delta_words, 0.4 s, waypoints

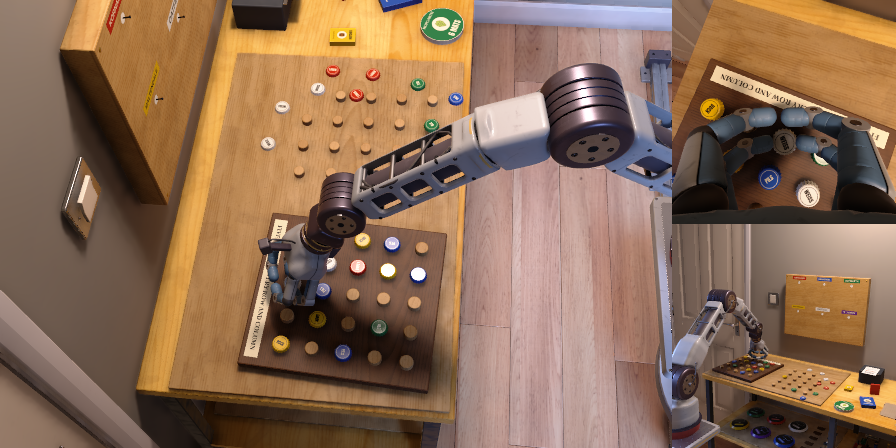R -176 1310 602, -48 87 -11, -23 0 97, 4, tips 18 -14 126, 18 5 124, -18 20 131, -18 -20 131. Base. Camera 1370, -5 88 48, 100 6 0

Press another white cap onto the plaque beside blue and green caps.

R left 1 down 17 ccw 1 open 12t500497504i500511506m500497499r500503499 B500500500
